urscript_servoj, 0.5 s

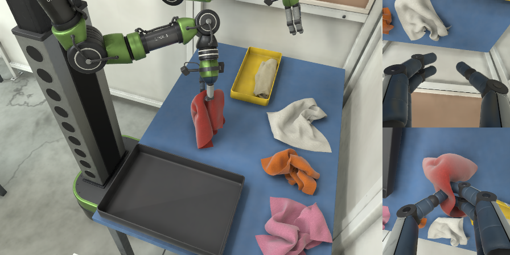R joints -39 7 91 -40 -102 -89, 454 -11 191, 0 0 -100, -51 86 0, 0, tips 0 -5 142, 12 8 145, -12 7 144. L joints -1 20 94 -40 -91 -87, 669 287 332, 42 0 -91, -4 100 -2, 31, tips 0 25 145, 12 -23 147, -12 -23 146. Torso joints 825. Base. Camera 678 -722 892, -24 61 -75, 93 37 0
servoj([-0.6766, 0.1302, 1.5954, -0.7055, -1.7772, -1.5608]) # right
rq_move(255) # right
set_thumb([0.000, -0.005, 0.142]) # right
set_index([0.012, 0.008, 0.145]) # right
set_middle([-0.012, 0.007, 0.144]) # right
servoj([-0.0090, 0.3571, 1.6419, -0.7001, -1.5932, -1.5245]) # left
rq_move(193) # left
set_thumb([0.000, 0.025, 0.145]) # left
set_index([0.012, -0.023, 0.147]) # left
set_middle([-0.012, -0.023, 0.146]) # left
set_torso([0.825])
set_base([0.000, 0.000, 0.0000])

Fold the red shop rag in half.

servoj([-0.6693, 0.1350, 1.6417, -0.7114, -1.7803, -1.6394]) # right
set_thumb([0.000, 0.008, 0.135]) # right
set_index([0.012, -0.005, 0.140]) # right
set_middle([-0.012, -0.005, 0.139]) # right
servoj([-0.0055, 0.3099, 1.7108, -0.6737, -1.5561, -1.5668]) # left
rq_move(138) # left
set_thumb([0.000, 0.039, 0.145]) # left
set_index([0.012, -0.038, 0.147]) # left
set_middle([-0.012, -0.038, 0.146]) # left
set_base([0.000, 0.000, -0.0002])
